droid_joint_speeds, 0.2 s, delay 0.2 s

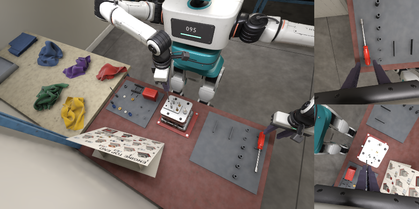R joints 123 14 -103 95 -59 84 148, 400 -12 294, 0 0 -100, 95 30 0, 5. L joints 76 94 -84 107 89 -83 -165, 342 506 122, 0 0 -100, 5 -100 0, 44. Torso joints 380. Base. Camera 724 209 866, -35 -34 -88, -47 87 -15

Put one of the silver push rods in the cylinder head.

[-0.01, 0.00, -0.01, 0.00, -0.01, -0.01, 0.00, 1.00, 0.00, 0.00, 0.00, 0.00, 0.00, 0.00, 0.00, 0.66, 0.000, 0.000, 0.000, 0.00]
